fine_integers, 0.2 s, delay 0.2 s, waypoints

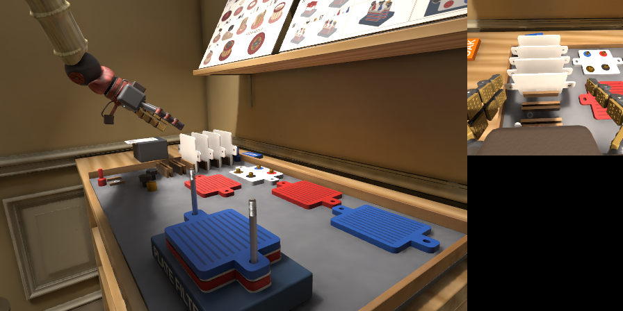R 518 541 152, 79 9 -61, 14 -99 4, 132. Camera 350 -313 252, 38 90 -23, 92 -39 -4
51760,54128,15160,-27884,-2281,-13782,13199

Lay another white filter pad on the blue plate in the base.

51899,55200,12297,-26707,-2181,-15071,13200
